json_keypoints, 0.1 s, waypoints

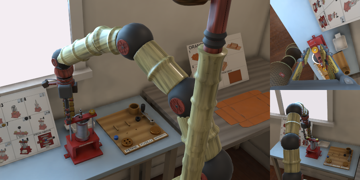R 705 74 229, -1 0 -100, 81 -59 -1, 40. Camera -304 641 1118, 61 -57 -55, -67 -74 3
{"arm": {"points": [705.8, 74.7, 348.9, 680.2, 92.0, 229.0, 729.2, 56.6, 228.7]}}

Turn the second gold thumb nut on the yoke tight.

{"arm": {"points": [705.1, 75.9, 348.3, 674.0, 71.9, 228.6, 734.2, 77.5, 228.1]}}
